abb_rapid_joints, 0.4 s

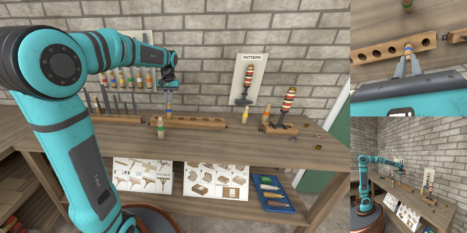R joints 40 -5 108 0 77 -16, 475 -348 152, 0 0 -100, 41 91 0, 14. Camera -296 -140 507, 83 -26 -49, -31 -95 -1
MoveAbsJ [40.1,-4.9,107.8,0.1,77.1,-16.2], vmax, fine, tool0;
g_MoveTo 14.5;

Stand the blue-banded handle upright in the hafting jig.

MoveAbsJ [40.1,-4.3,110.7,0.1,73.7,-16.2], vmax, fine, tool0;
g_MoveTo 0.0;
